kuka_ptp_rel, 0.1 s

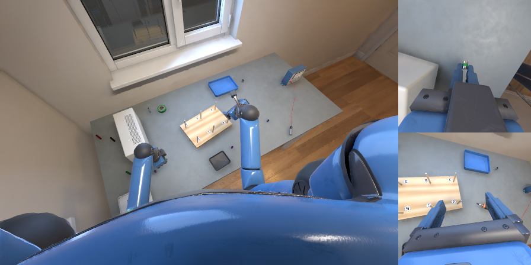R joints 10 -1 113 4 -69 139, 567 -284 250, 69 -5 -72, 35 -85 39, 94. L joints -10 -12 110 8 -89 -55, 387 132 116, 13 -16 -98, -91 -42 -6, 13. Torso joints 805. Base. Camera 94 -12 931, 46 -8 -88, -18 -98 0

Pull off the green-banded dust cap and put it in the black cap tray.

L: PTP_REL {A1 -3.64, A2 1.14, A3 -1.55, A4 0.28, A5 1.21, A6 4.33}
L: GRIP(0.3)
